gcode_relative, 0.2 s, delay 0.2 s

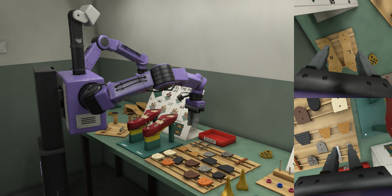R 551 -218 142, -14 -3 -99, -17 99 0, 26. L 548 428 189, -1 0 -100, -97 26 1, 68. Base. Camera -201 -1443 621, 37 90 -23, 92 -39 -3

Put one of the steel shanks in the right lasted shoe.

T1 G91 G1 X18.2 Y-5.4 Z-21.5 A0.0 B0.8 C0.8 S26.0
T2 G91 G1 X21.3 Y23.0 Z-34.5 A0.1 B0.0 C9.2 S68.4
